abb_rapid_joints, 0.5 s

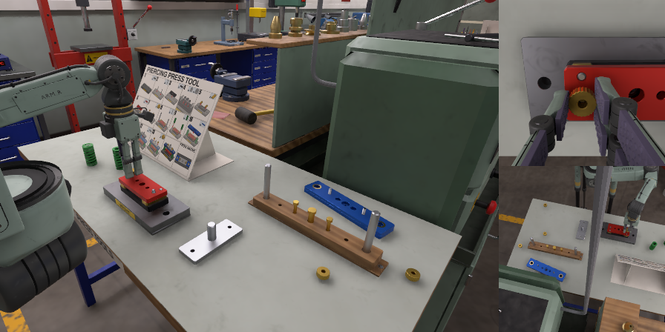R joints -105 99 71 118 -107 -103 165, 513 288 90, 0 0 -100, -1 -100 0, 23. Torso joints 611. Base. Camera 198 -429 485, 65 60 -47, 68 -73 2
MoveAbsJ [-104.9,98.6,70.6,117.5,-106.7,-102.7,164.7], vmax, fine, tool0;
g_MoveTo 23.2;
Set_torso [611.3];
Set_base [0.0,0.0,0.0];

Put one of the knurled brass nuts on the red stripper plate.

MoveAbsJ [-104.8,98.6,70.7,117.4,-107.0,-102.9,164.7], vmax, fine, tool0;
g_MoveTo 38.2;
Set_base [-0.1,0.0,0.0];
